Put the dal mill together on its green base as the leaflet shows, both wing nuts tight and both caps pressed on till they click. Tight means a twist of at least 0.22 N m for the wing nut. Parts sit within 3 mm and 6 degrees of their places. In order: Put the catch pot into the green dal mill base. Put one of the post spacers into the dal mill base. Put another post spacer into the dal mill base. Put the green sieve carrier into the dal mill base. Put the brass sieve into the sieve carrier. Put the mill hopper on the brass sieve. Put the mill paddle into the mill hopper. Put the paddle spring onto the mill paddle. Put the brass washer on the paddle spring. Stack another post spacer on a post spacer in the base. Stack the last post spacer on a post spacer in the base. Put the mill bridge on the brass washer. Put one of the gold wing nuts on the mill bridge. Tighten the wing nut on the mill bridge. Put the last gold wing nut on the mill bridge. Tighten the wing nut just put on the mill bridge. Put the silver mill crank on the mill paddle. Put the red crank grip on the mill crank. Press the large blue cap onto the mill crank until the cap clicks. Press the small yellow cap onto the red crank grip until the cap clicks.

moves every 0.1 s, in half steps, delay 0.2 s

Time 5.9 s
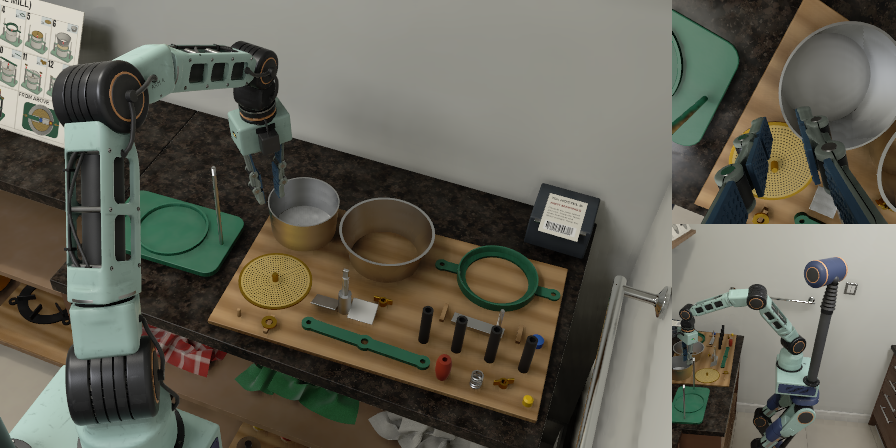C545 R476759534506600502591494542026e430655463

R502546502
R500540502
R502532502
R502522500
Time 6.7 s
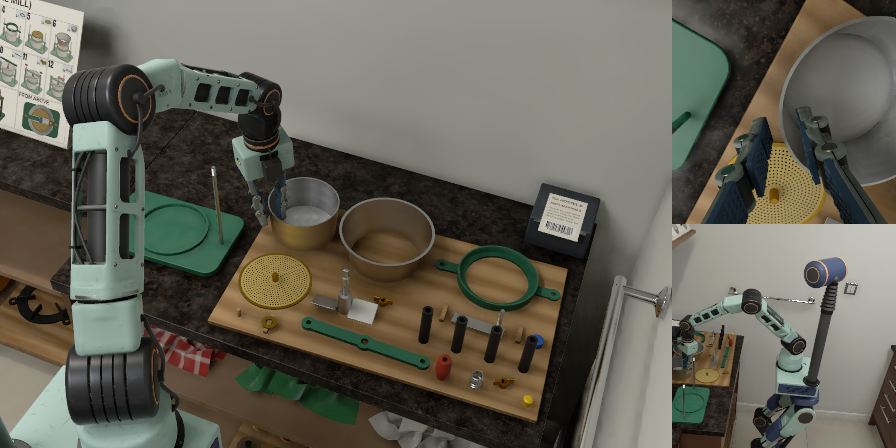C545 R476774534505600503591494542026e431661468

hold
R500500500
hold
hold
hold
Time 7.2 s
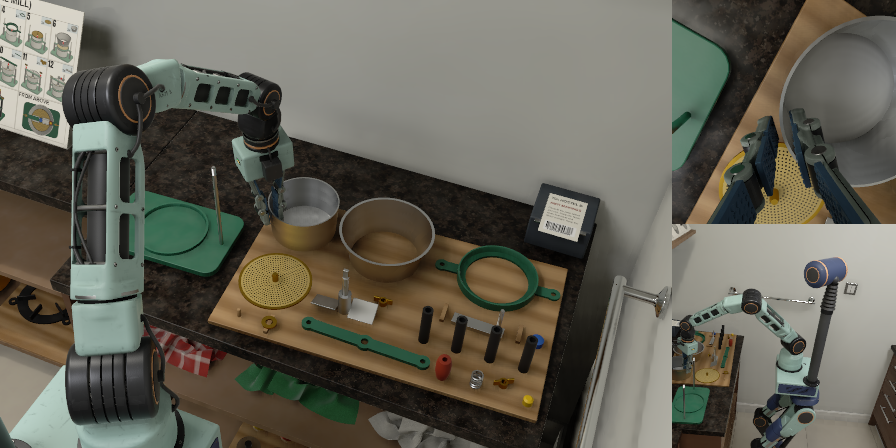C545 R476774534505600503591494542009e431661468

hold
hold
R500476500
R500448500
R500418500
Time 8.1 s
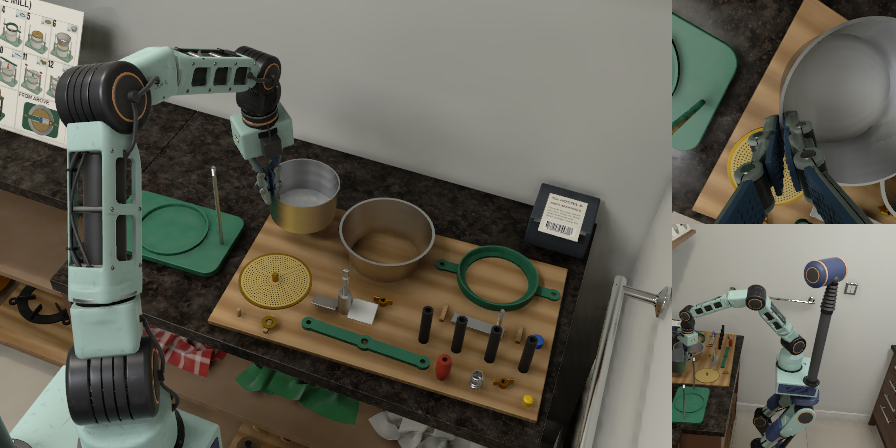C545 R476758534505600503591494542003e431655463

R486390500
R476392499
R464402500
R437424499500500498500
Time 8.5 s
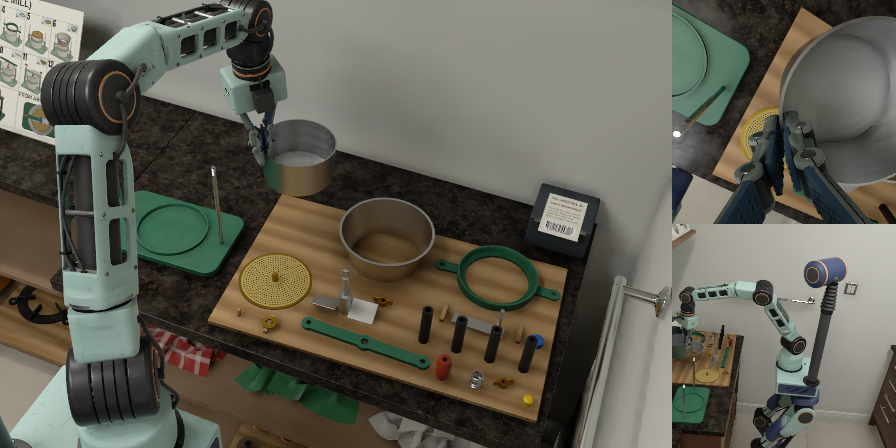C545 R474734534506600503591494542003e429649455

R413452498
R395476498e460488470
R391490499502500500500e458490473
R389496497
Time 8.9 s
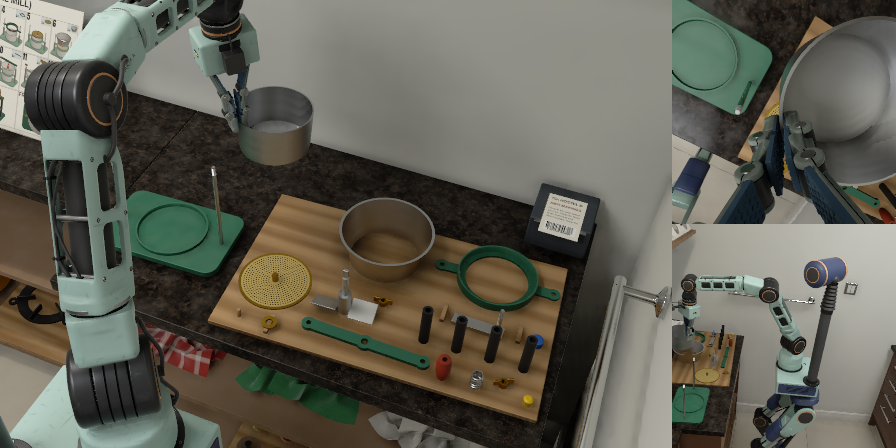C545 R461717534506600503591493542003e426646449

R389496497
R389496497500500500500
R393504499
R409536499
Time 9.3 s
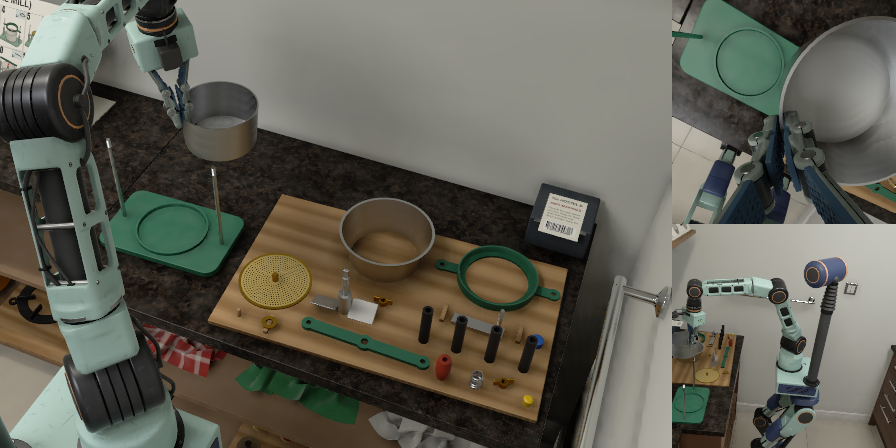C545 R436715533507600504591492541003e418644444

R431570498
R453594497500500500500
R470602500e471514511
R480608500e470518518
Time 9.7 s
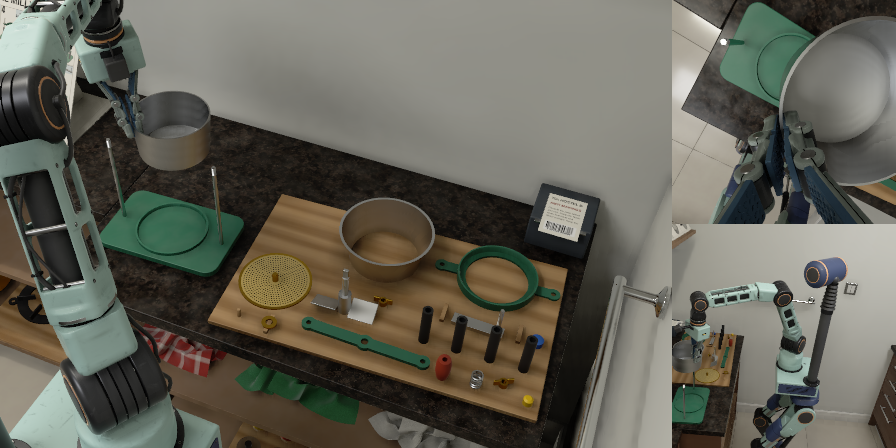C545 R416723532507600503591492541003e411645443

R488606499e476520521
R494604499e479524525
R496596500502500498500
R498580500
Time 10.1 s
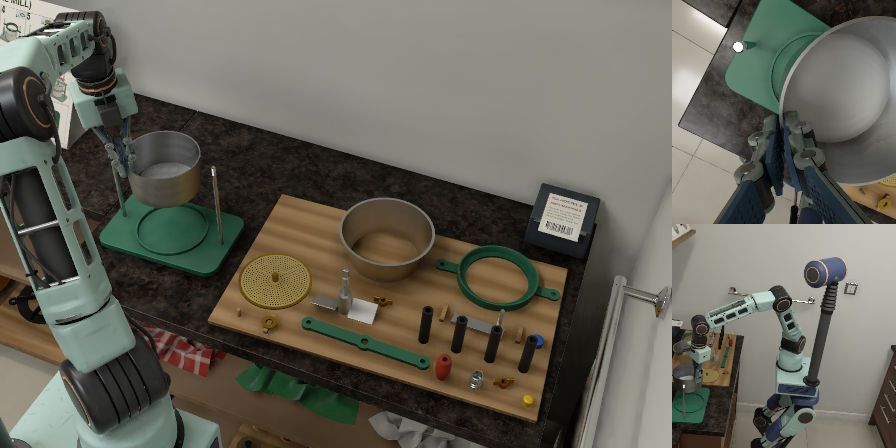C545 R411747532507600503591492541003e406649447

R500562498
R500540500
R500524500
R500510500
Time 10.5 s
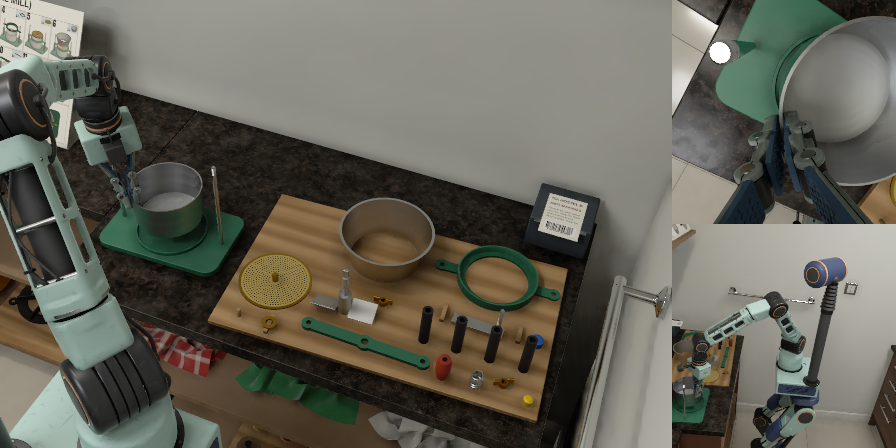C545 R411765532508600503591491541003e402654452

hold
hold
R500500498
R500502496
R502504496
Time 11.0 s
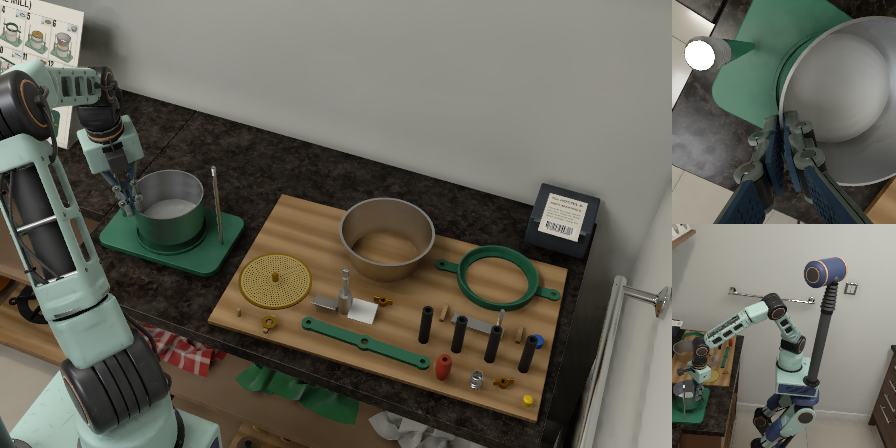C545 R411769532508600504591491541003e402655454

R501504494
R501506494
R500508498
R500510500
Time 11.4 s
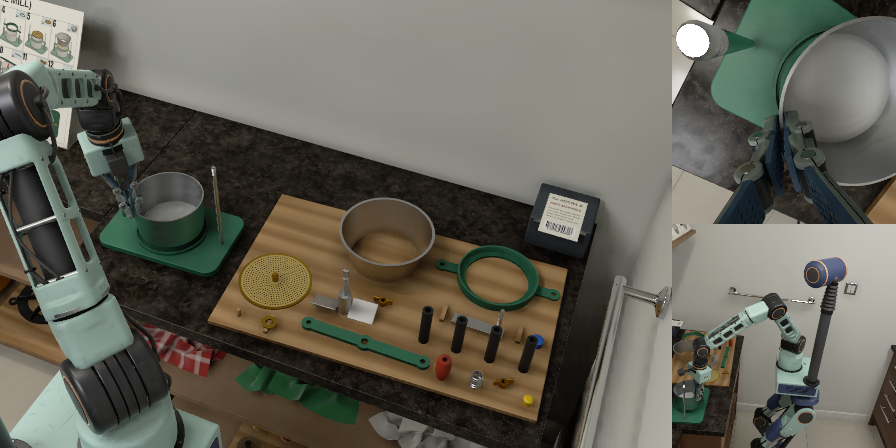C545 R411770531508600504591491541003e402655453

R500510500
R500510500
R500510500
R500510500
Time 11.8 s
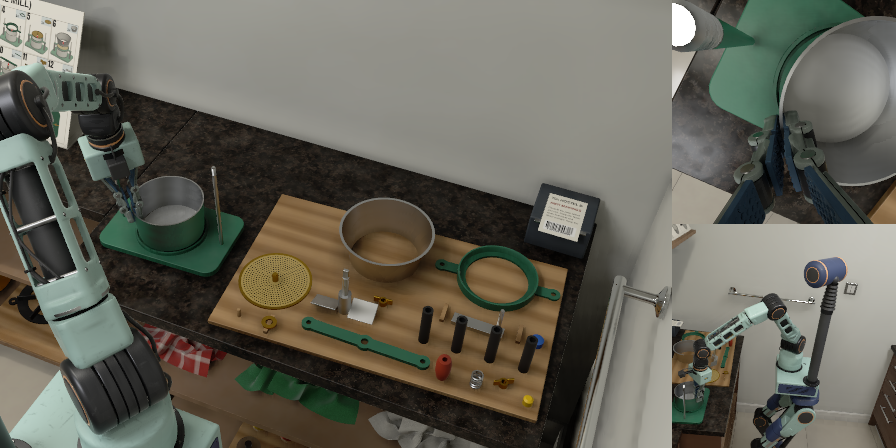C545 R411772531508600504591491541003e402655454

R500498500
hold
hold
hold
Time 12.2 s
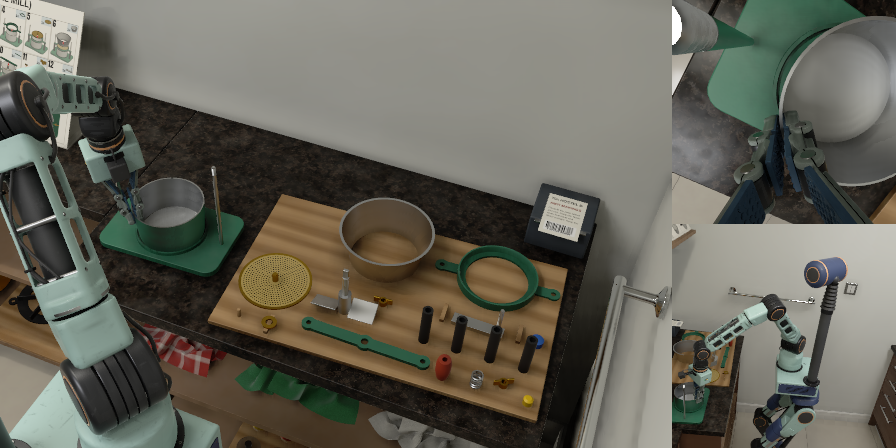C545 R411773531508600504591491541003e401656454

hold
hold
R498500500502500498520
R498500498502500500500
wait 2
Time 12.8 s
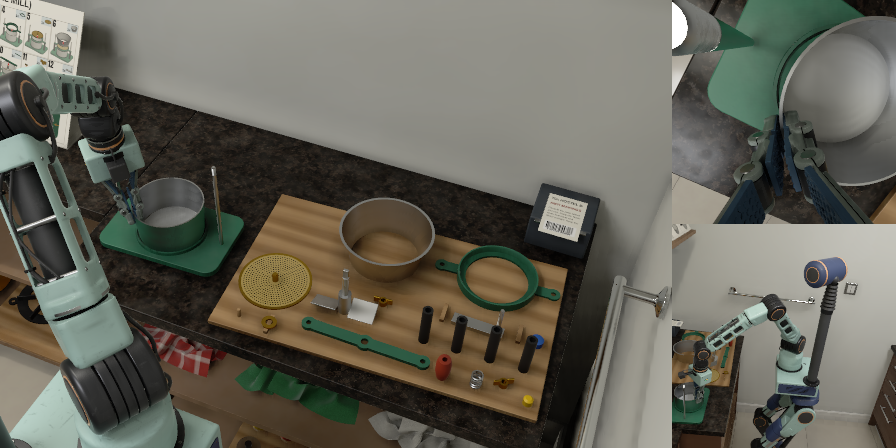C545 R411773531508600504591491541007e401656454

hold
R500486500
R498464498500500500506
R519450490500504500500
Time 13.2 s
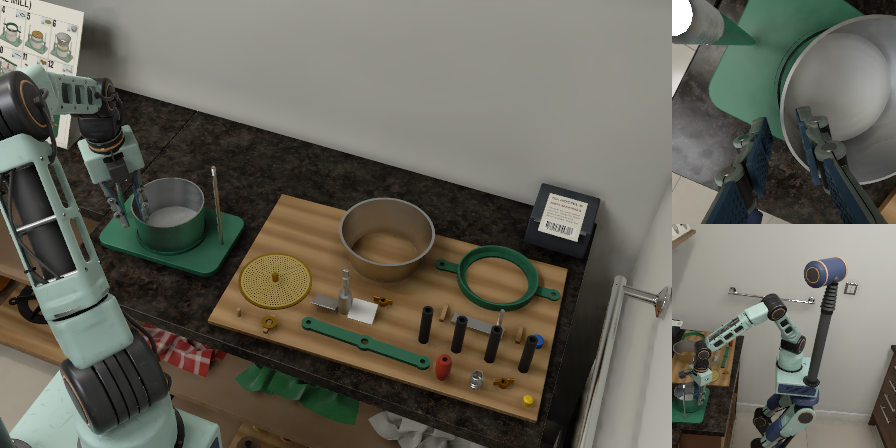C545 R411773531508600504591491541026e401656454

R552450476498510500500
R580464464498514502500
R594480461498514502500
R598488458498516500500
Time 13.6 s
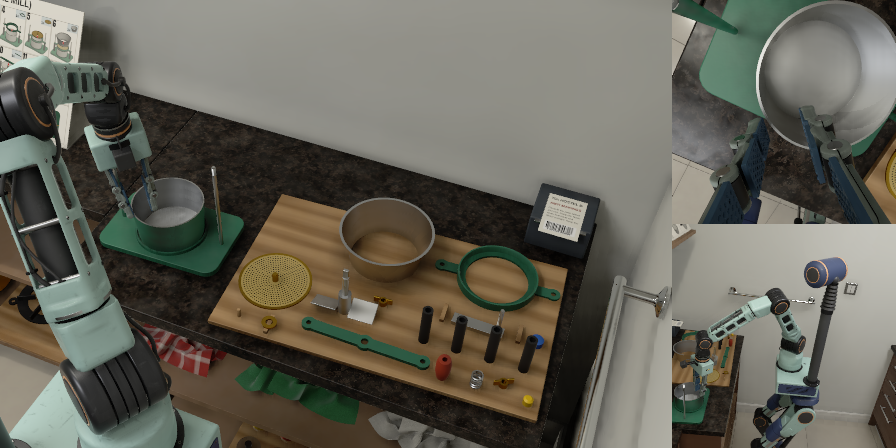C545 R418763527508600504593491536032e405651449

R600492456498518500500e532482482
R600494456498516502500e530484484
R601494456498516502500
R601494456500518500500
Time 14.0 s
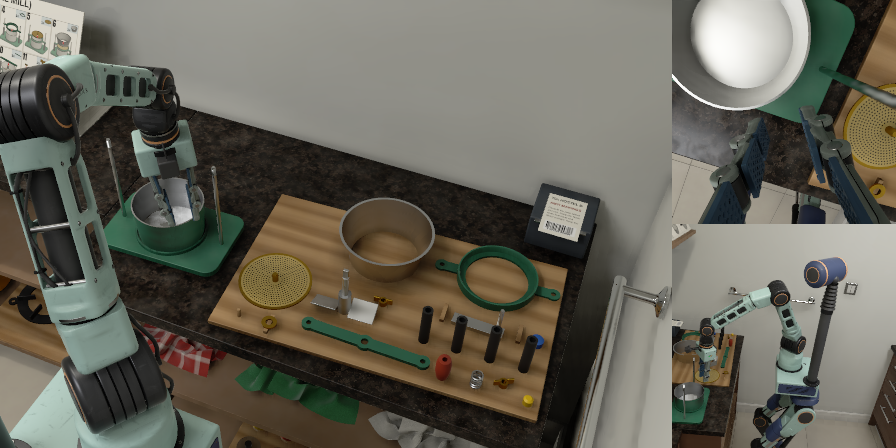C545 R439760518507600502597493525032e414645444

R601494456500518500500
R600494456498516500500
R600494456498516500500
R598494456498518500500
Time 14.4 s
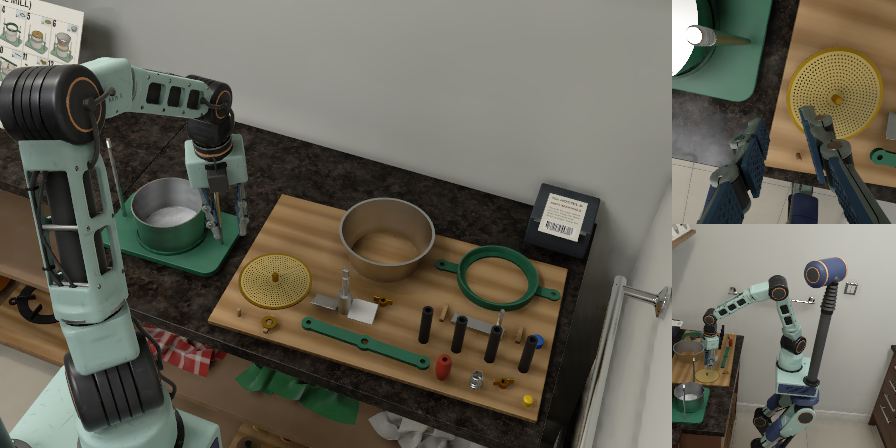C545 R462759508505600502599494512032e423642442

R598494456500518502500e527502509
R601494456500516502500
R600494456500516500500
R600494456498518500500
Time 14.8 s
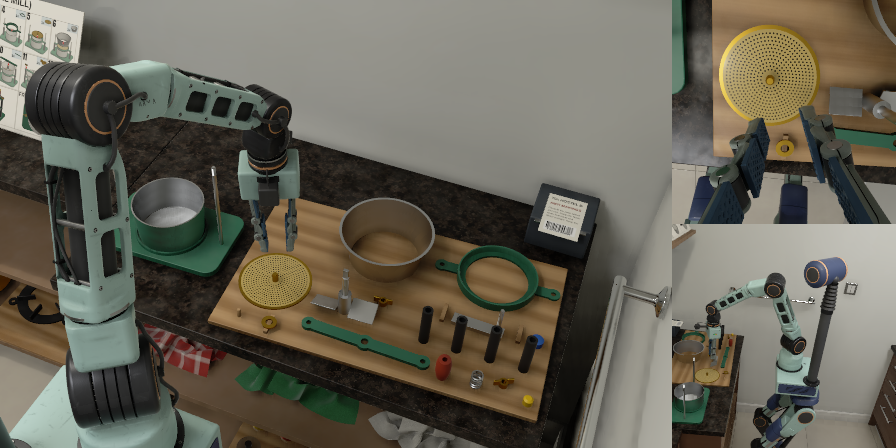C545 R484757499504600501600496499032e430641442

R600494456498518500500
R600494458500516500500
R600494456500516500500
R600494456500516500500e547522525
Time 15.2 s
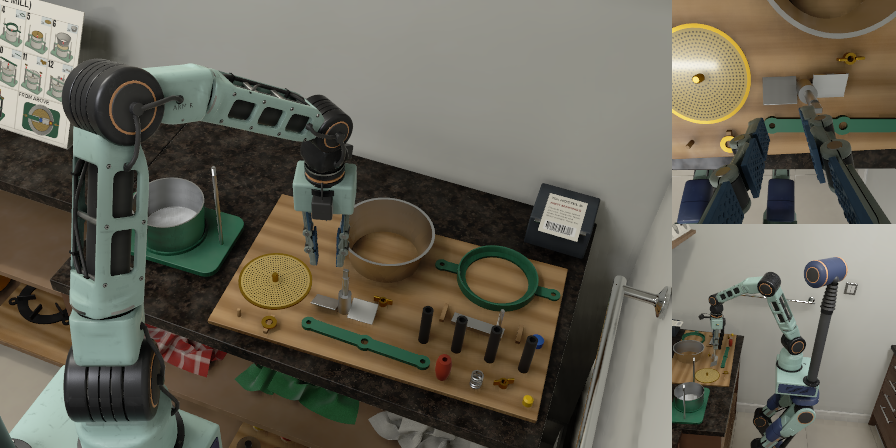C545 R506756489503600500599497486032e439643446

R600494456500516500500e551526526
R594496459500516500500e557526521
R592500459500516500500e560528517
R578504465500514500500e556528514
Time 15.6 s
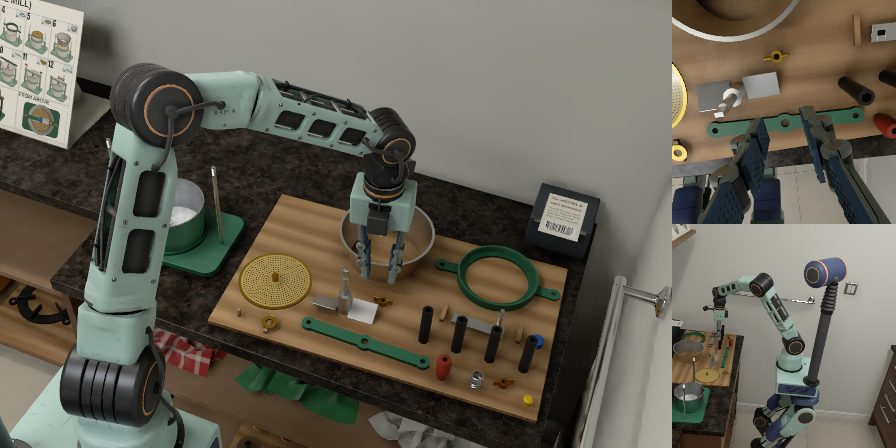C545 R527755480501600500597499474032e450648451

R563510472502512500500e546524511
R540514483
R521516491500502498500
R508512497
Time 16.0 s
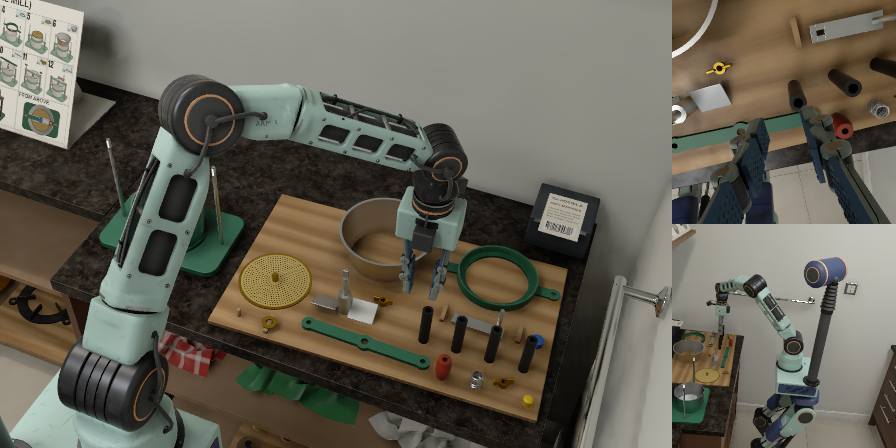C545 R543756473500600500594500465032e462654454

hold
R500500498500502500500
hold
hold
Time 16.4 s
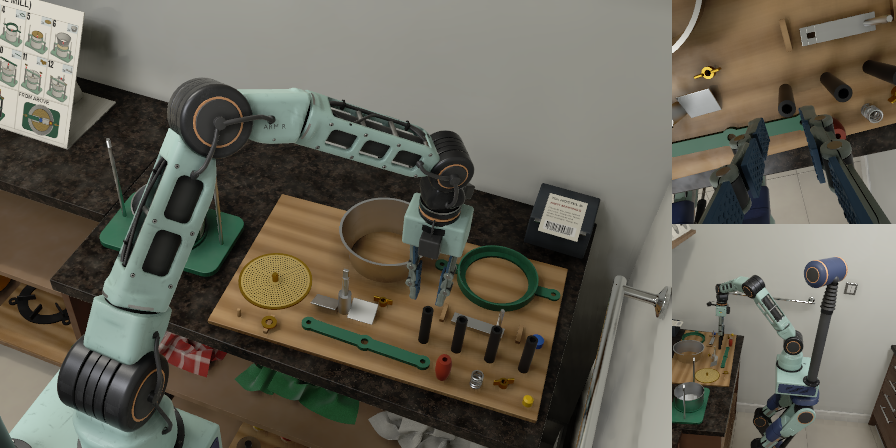C545 R545758472501600500593499464032e465656455

R502512502
R506530503
R508542503
R506544501
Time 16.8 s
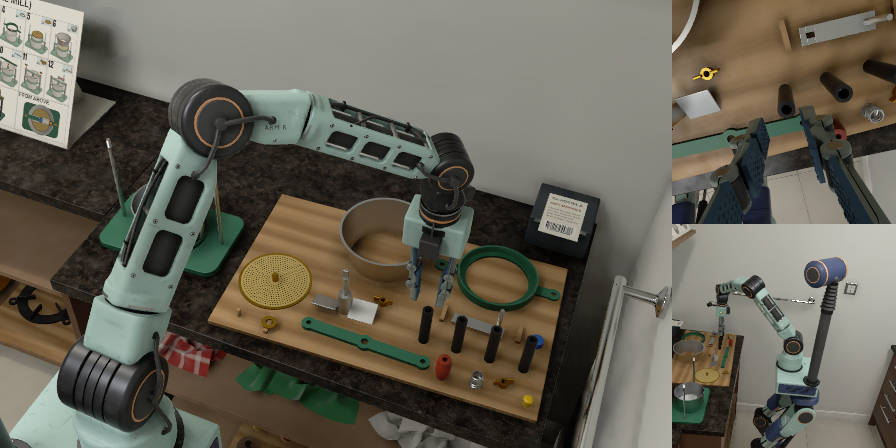C545 R545760473501600500593499464032e465656455

R502538502
R500530500
R500520500
R500514500
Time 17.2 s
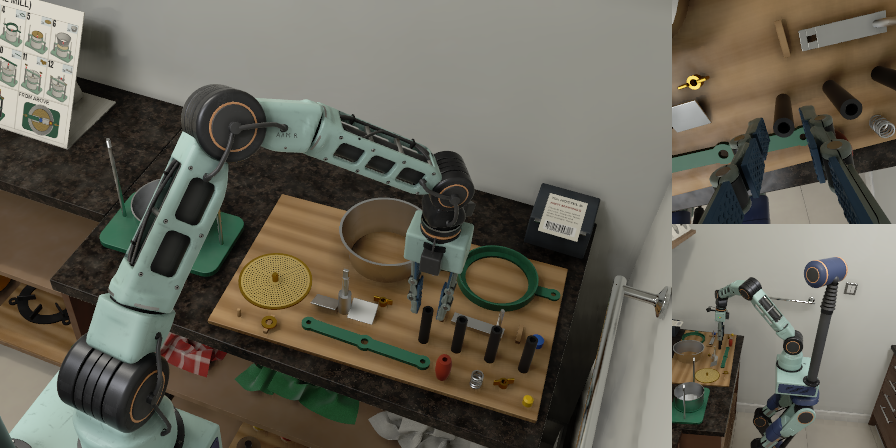C545 R547769473500600500593499464032e469660458

hold
R500502500
R500500500500500502468
hold
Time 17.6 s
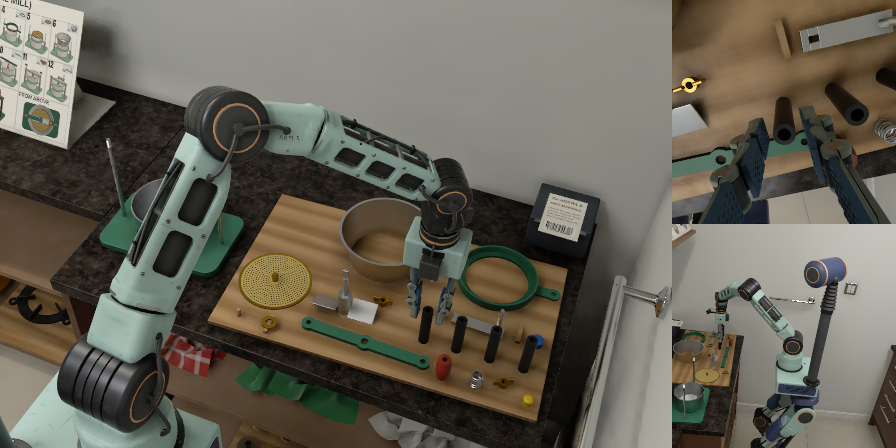C545 R547771473501600500593499464032e469661458

hold
hold
hold
hold
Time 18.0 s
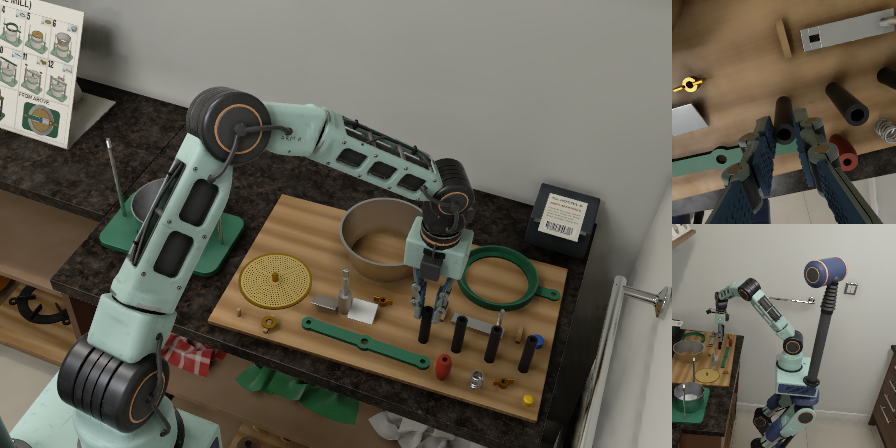C545 R547771473500600500593500464018e470661458

R500480500
R498460500
R491438505
R479426513e464472486
R459422525500500500500e450468486
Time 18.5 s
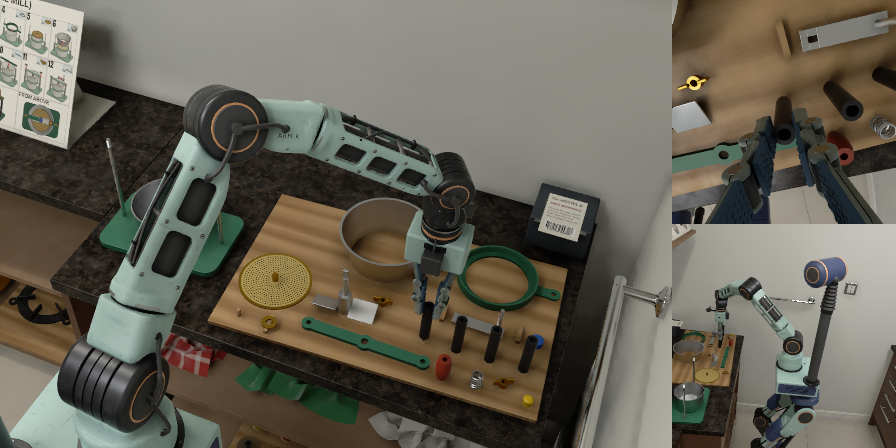C545 R546767473500600500593500464018e469659457

R440426535e440464483
R427434543
R419442548
R415450550
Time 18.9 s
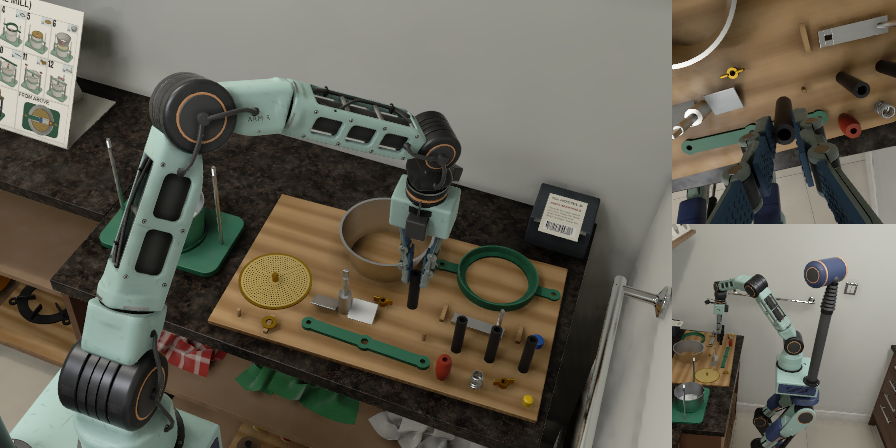C545 R538750478501600501593500464018e458652453

R415456550
R414460553
R412462553e451484482
R410464553
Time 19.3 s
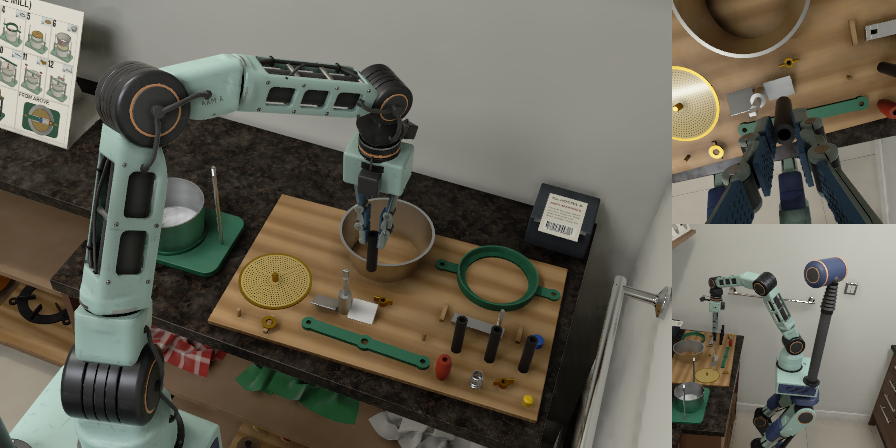C545 R520739489501600500593500464018e445645447

R408466553
R412468555500498500500
R410468555
R408466555
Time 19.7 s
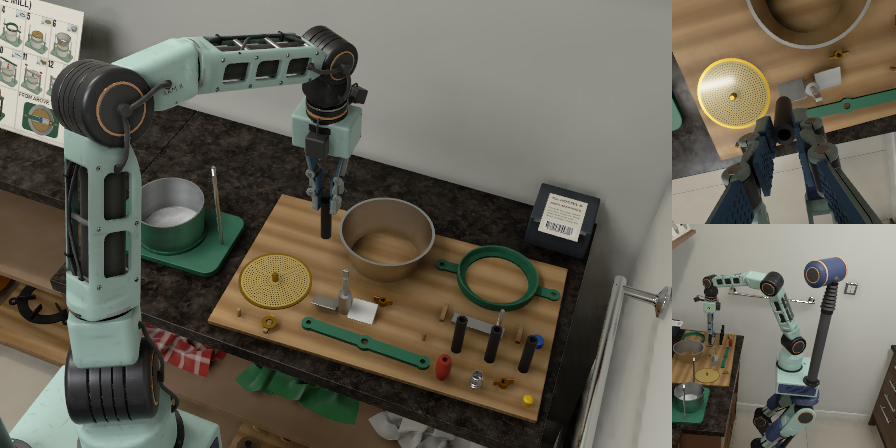C545 R500731500500600500593500464018e436642443

R410468553e470502502
R410470553e469506508
R410472555
R412474553
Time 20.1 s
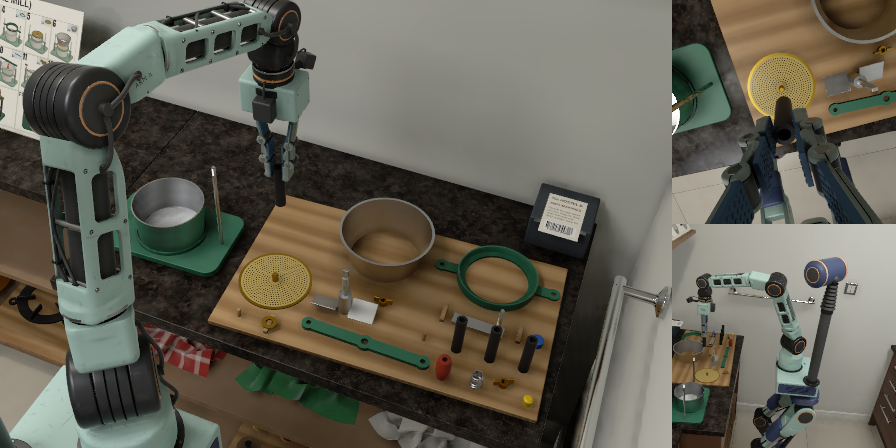C545 R480723512501600500594499465018e429641441

R419478548
R432486540
R445492533
R464502520
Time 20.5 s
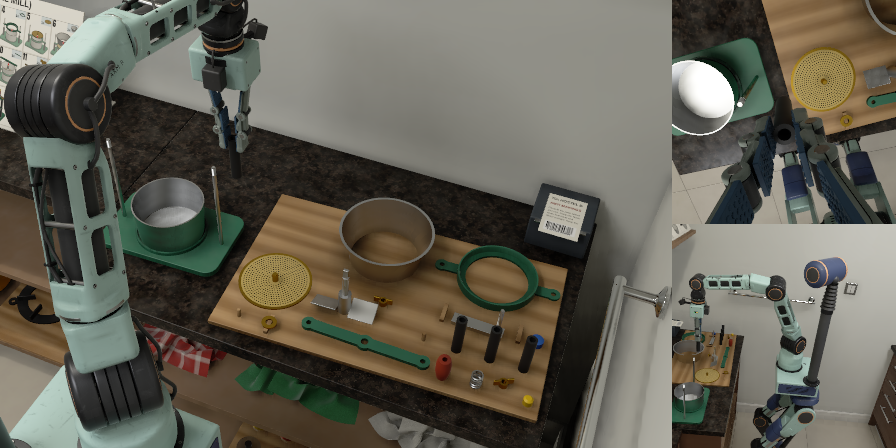C545 R461718523501600499594499465018e423643444

R481506510
R493506505
hold
hold
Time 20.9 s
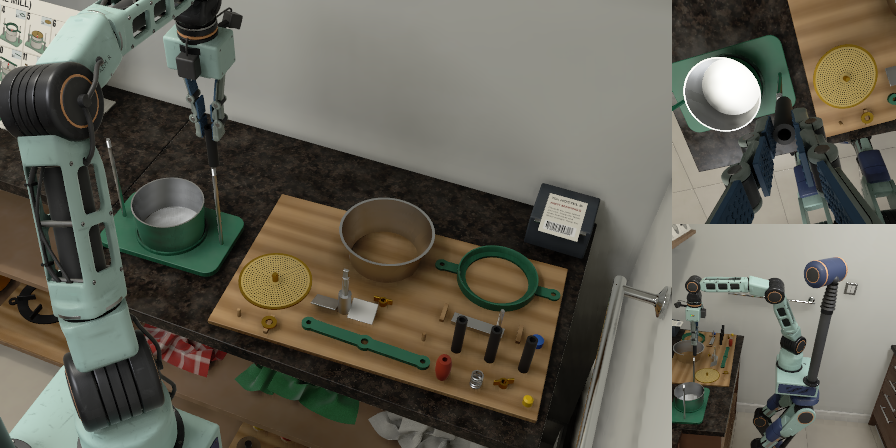C545 R452717528501600499594499465018e421645446

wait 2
R502502502
R500504504
R500506504500500502500
R500508502
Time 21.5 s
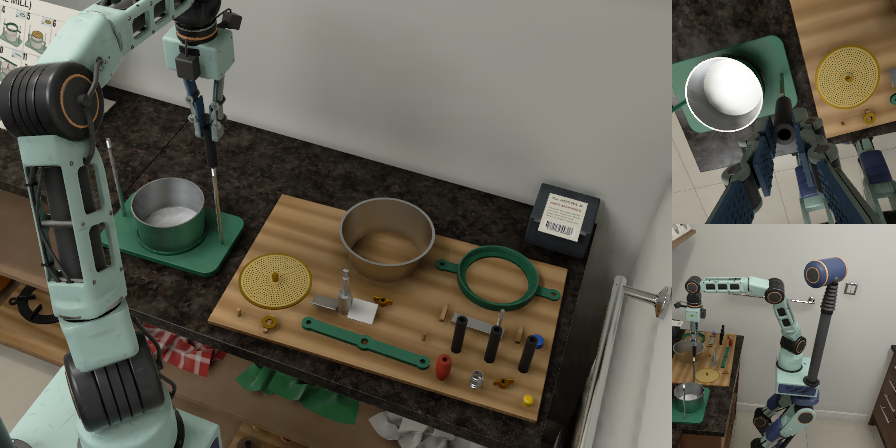C545 R452718528500600500594500465018e421645446

R502510500
R500510500
R500510500
R500508500
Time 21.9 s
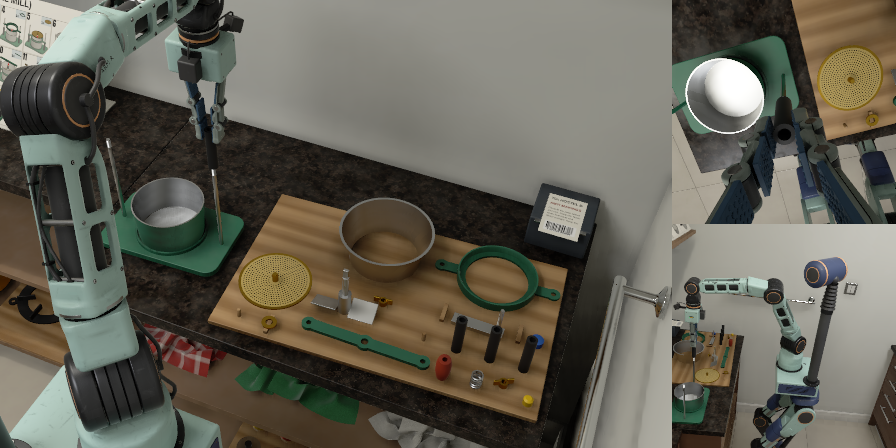C545 R452720529499600500594500465018e421645447

hold
hold
hold
R500520500
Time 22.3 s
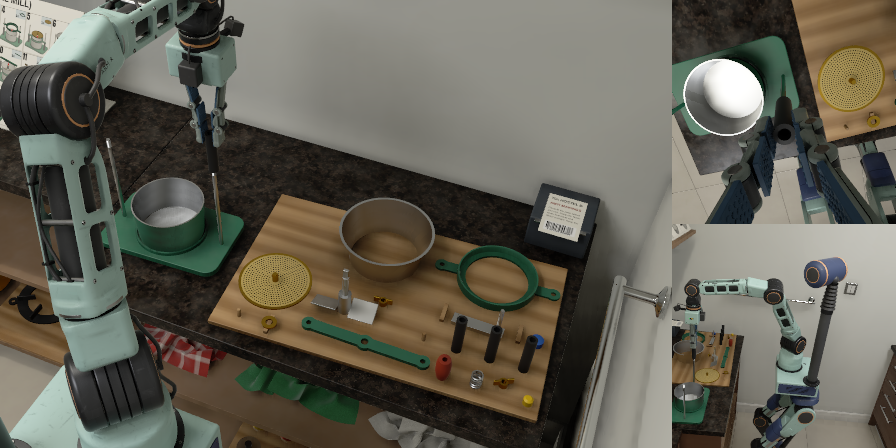C545 R452721529499600500594500465018e421645447

R500546500e489506507
R500570502e485510512
R498584502e488512516
R500590500e490514519
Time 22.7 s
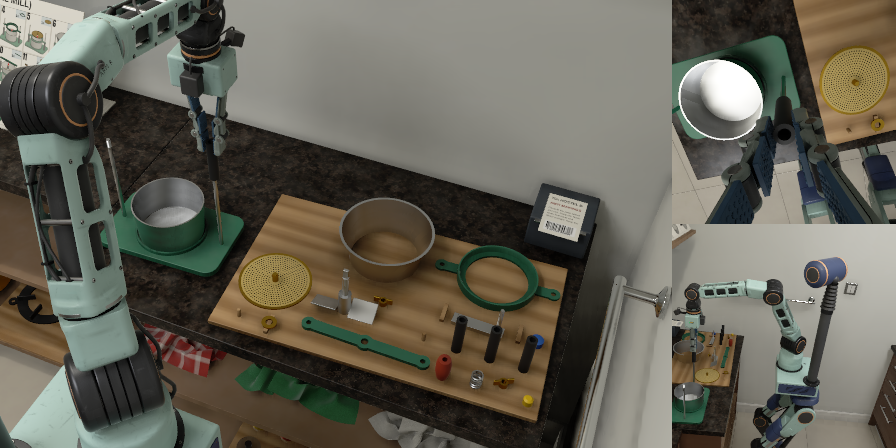C545 R452728529499600500594501465018e420646448

R500592500
R500590500502500500500
R498586500
R500578500
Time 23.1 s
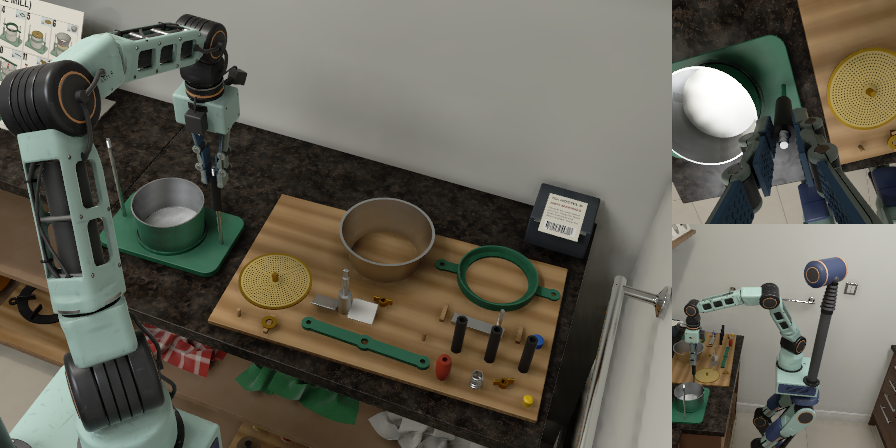C545 R452748529499600499594500465018e418649453

R500566500
R500552500
R498540500
R500528500
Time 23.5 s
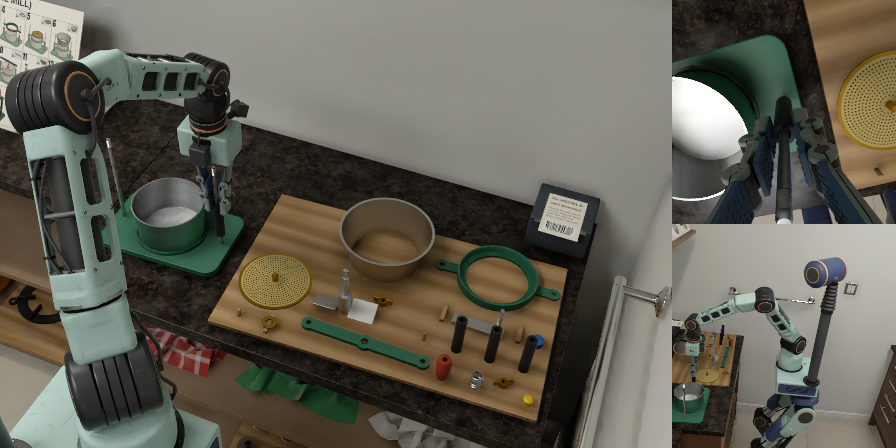C545 R452764529500600500593500464018e417654459

R500518500
Re493506505
hold
hold
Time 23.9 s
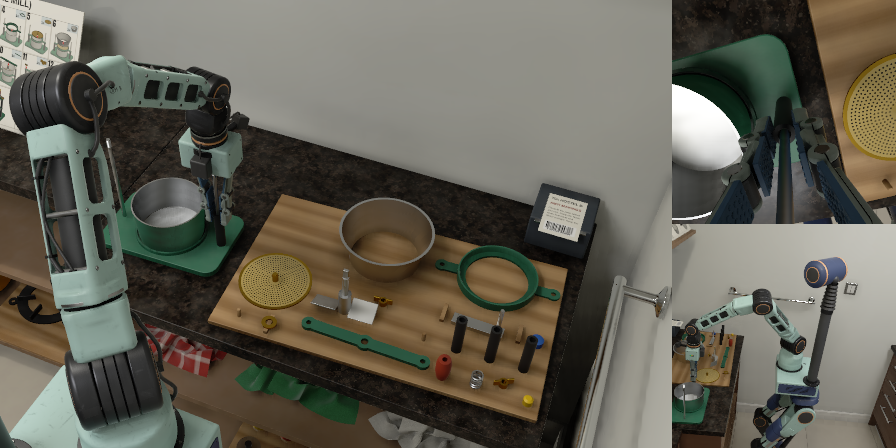C545 R452770529500600500593500464018e417656461

hold
R500500500500500500515
R500500500500500500512
hold
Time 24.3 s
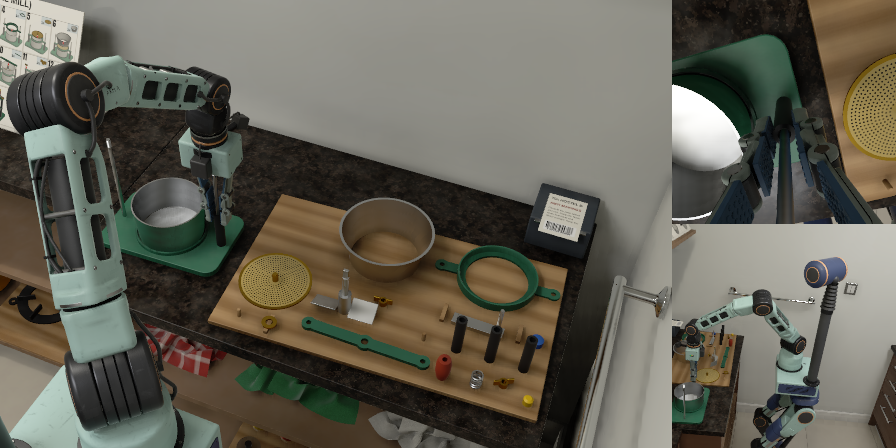C545 R452770529500600500593500464018e416656462

hold
R500488500
R500466500
R500438500
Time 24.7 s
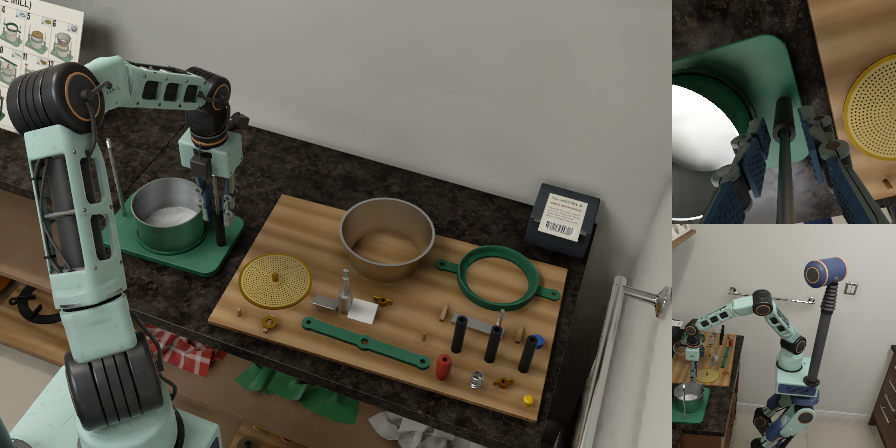C545 R452770529500600500593500464030e416656462

R502414500
R504400498
R504394496
R505394495
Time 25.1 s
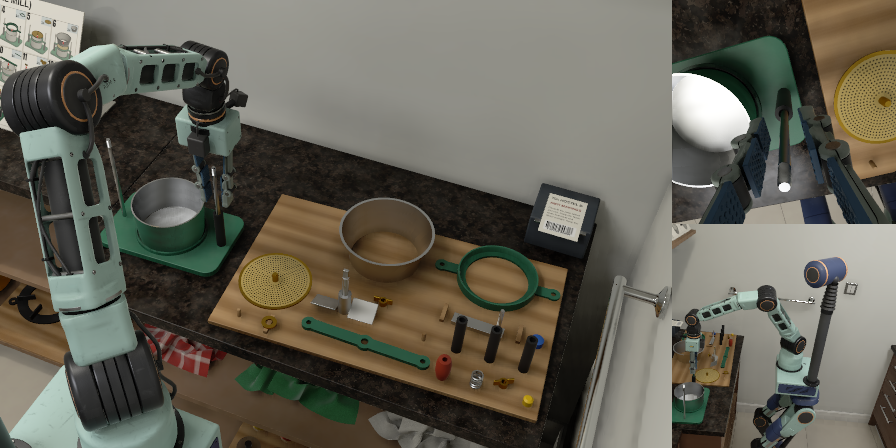C545 R452754529500600501593501464030e417652456

R509396495e507484475
R515396494
R519396490
R532402482
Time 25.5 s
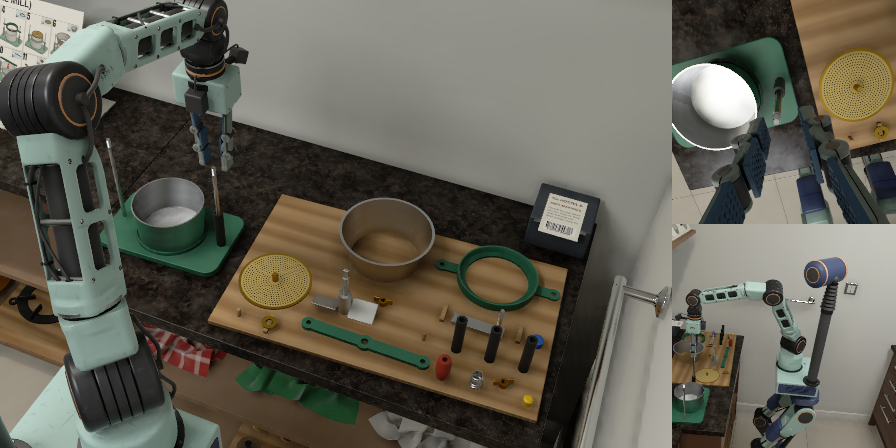C545 R454731528500600501594501465030e419646448

R549414472
R564448464498500500503
R579492456
R587526451
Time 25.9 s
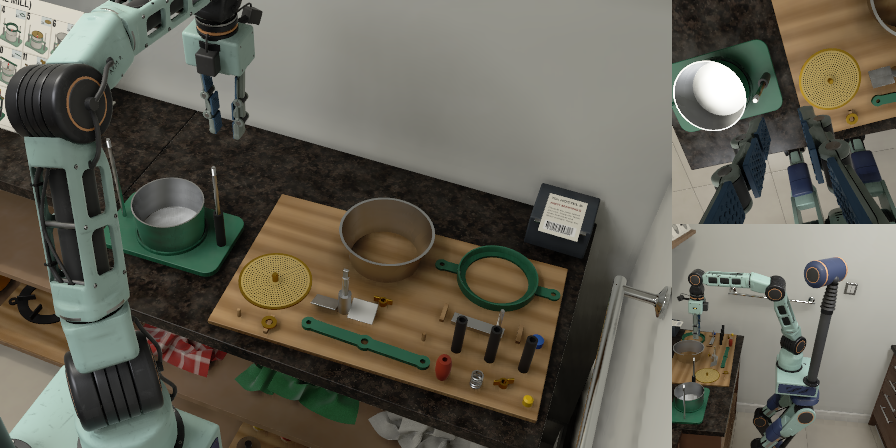C545 R462711523500600501594501465030e424643444

R589540449e517496494
R585542452
R585544452
R585544452
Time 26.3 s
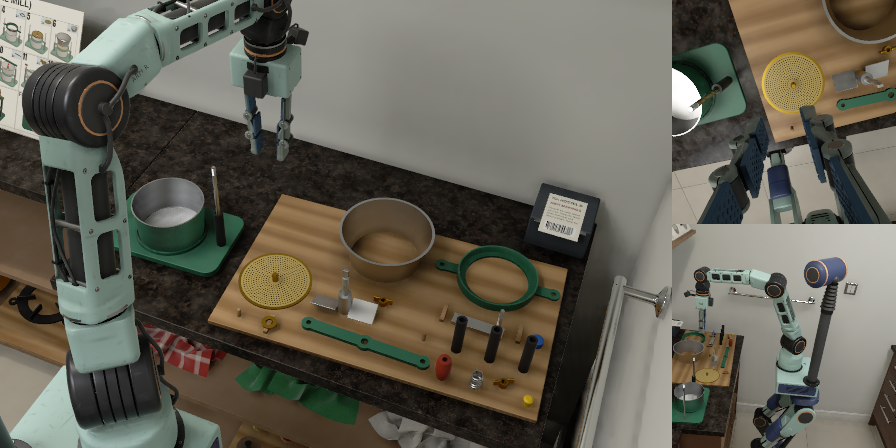C545 R481716513499600500594501465033e429641441

R585544450
R585542452
R587542451
R587544451
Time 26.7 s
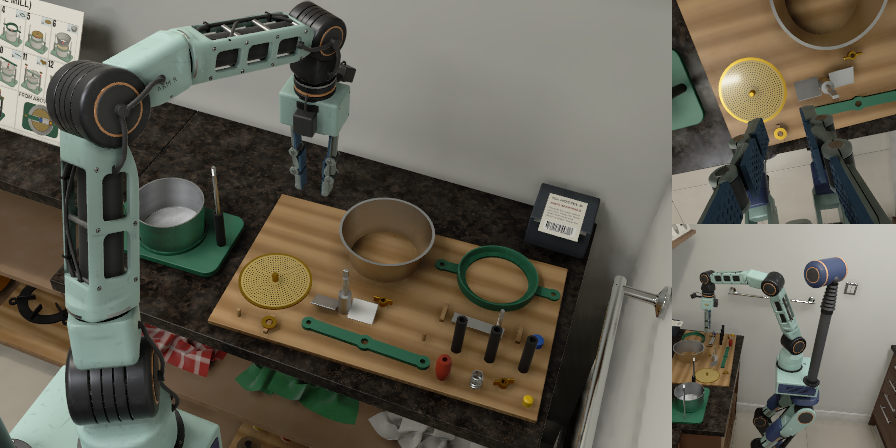C545 R499726502499600500594501465033e435642443

R585544452e535518526
R585544452
R583542452
R585542450
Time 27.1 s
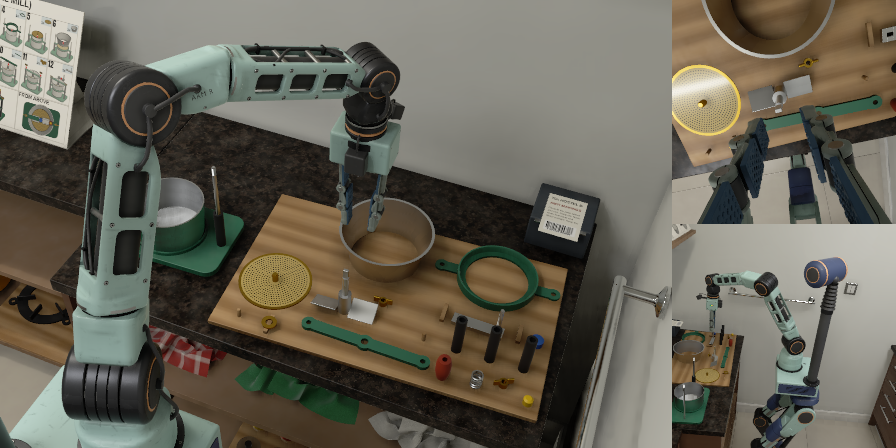C545 R518736492499600500594501465033e444645448

R585542452500500498500
R585544452
R585544452e560536517
R583544452
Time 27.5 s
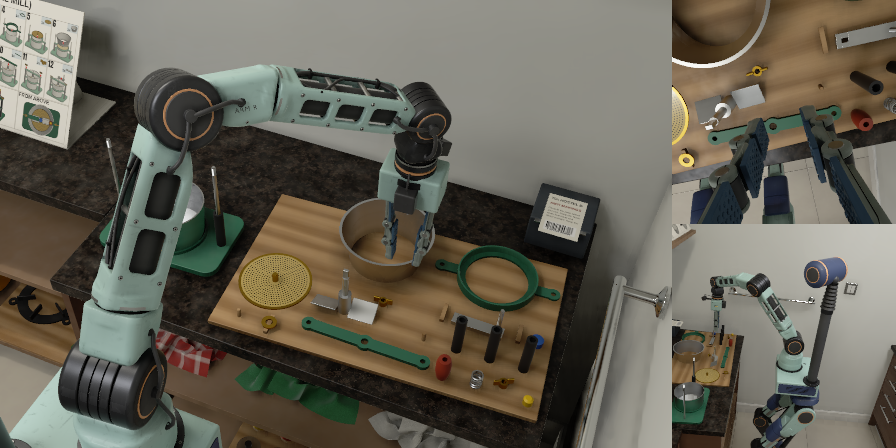C545 R537745481499600500594501465033e456650452

R575544457
R564542464
R549538472
R532532482
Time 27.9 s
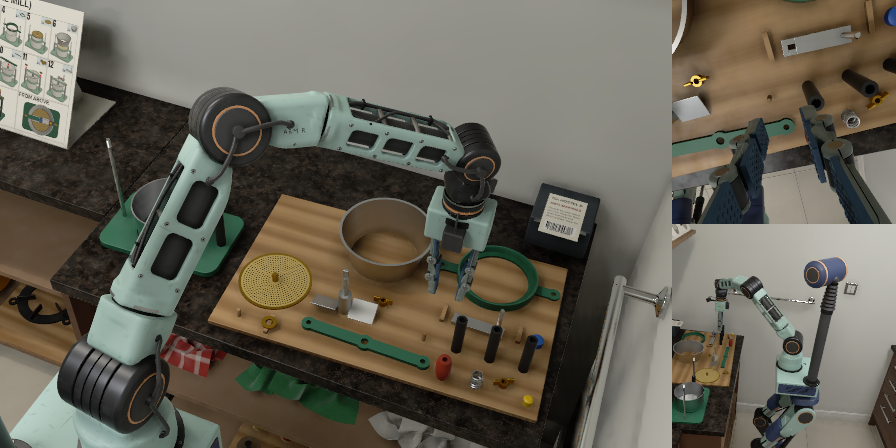C545 R555755471499600500594501465033e471659455

R517524490
R506514497
hold
hold
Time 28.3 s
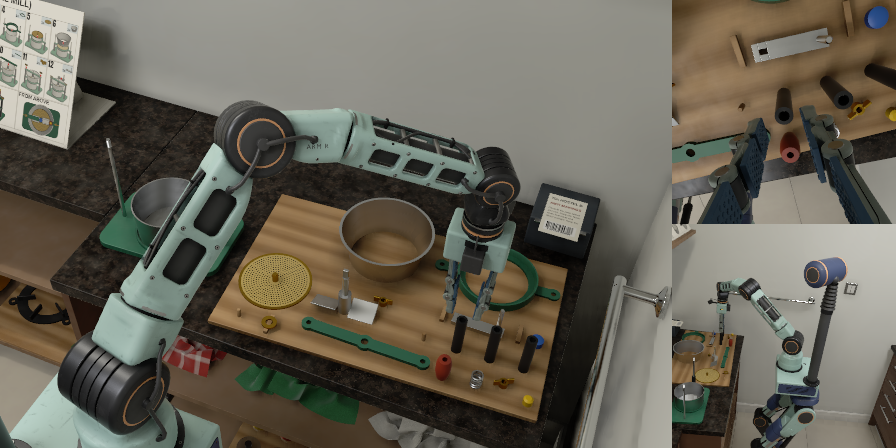C545 R561761468499600500594501465033e478664455

hold
R500514500
R500528502498500498500
R498532502
R498530502500500500500
